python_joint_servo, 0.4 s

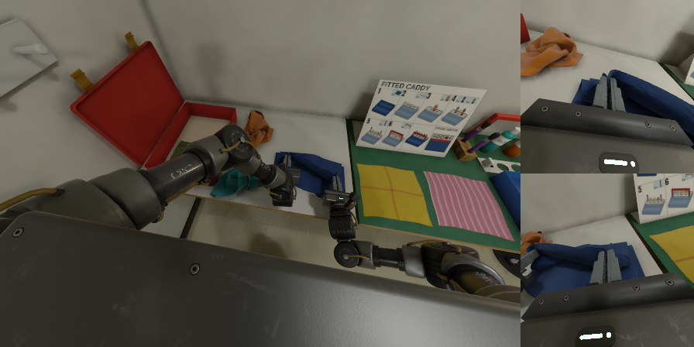R joints 31 33 -103 96 83 -32 -147, 528 -232 865, 99 0 -14, 0 -100 0, 4. L joints 68 -14 -140 68 -31 -88 -12, 608 -26 863, 99 -1 -14, -1 -100 0, 4. Torso joints 815. Base. Head 10 58. Camera 118 11 1496, 52 9 -85, 17 -98 0
right.servo_j([0.533, 0.581, -1.806, 1.677, 1.453, -0.562, -2.563])
right.gripper.move(0.004)
left.servo_j([1.183, -0.250, -2.438, 1.192, -0.539, -1.535, -0.202])
left.gripper.move(0.004)
torso.move(0.815)
base.move(0.000, 0.000, 0.000)
head.move(0.175, 1.013)

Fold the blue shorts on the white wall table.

right.servo_j([0.523, 0.585, -1.807, 1.692, 1.467, -0.557, -2.579])
right.gripper.move(0.002)
left.servo_j([1.179, -0.240, -2.419, 1.213, -0.548, -1.557, -0.207])
left.gripper.move(0.002)
